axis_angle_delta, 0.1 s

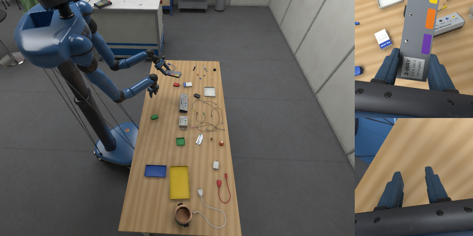R 443 0 934, -9 15 -98, 86 51 0, 40. L 610 129 1058, 57 -35 -75, -68 -71 -18, 49. Base. Camera 360 -1237 2206, 15 58 -80, 97 -25 -1

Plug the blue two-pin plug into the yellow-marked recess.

right position: -0.1 -0.1 0.0; rotation: 0.71 -0.69 -0.13 0.1
left position: -0.1 -0.1 0.1; rotation: 0.37 -0.91 0.20 0.1; gripper: 4.0
base: 0.2 0.7 3.9
